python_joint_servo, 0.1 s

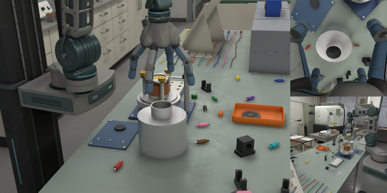R joints 39 -28 0 104 0 76 -13, 504 -165 201, 0 0 -100, 100 4 0, 158, tips 0 -89 157, 88 0 157, 0 88 157, -89 0 157. Torso joints 575. Base. Camera 904 -1099 567, -40 83 -39, 91 42 -4
arm.servo_j([0.682, -0.494, -0.002, 1.822, 0.002, 1.326, -0.231])
arm.gripper.move(0.158)
arm.move_thumb(0.000, -0.089, 0.157)
arm.move_index(0.088, 0.000, 0.157)
arm.move_middle(0.000, 0.088, 0.157)
arm.move_ring(-0.089, 0.000, 0.157)
torso.move(0.575)
base.move(0.000, 0.000, 0.000)

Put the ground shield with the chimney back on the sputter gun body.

arm.servo_j([0.759, -0.550, 0.074, 1.787, 0.006, 1.284, -0.692])
arm.move_thumb(0.000, -0.088, 0.157)
arm.move_index(0.089, 0.000, 0.157)
arm.move_middle(0.000, 0.089, 0.157)
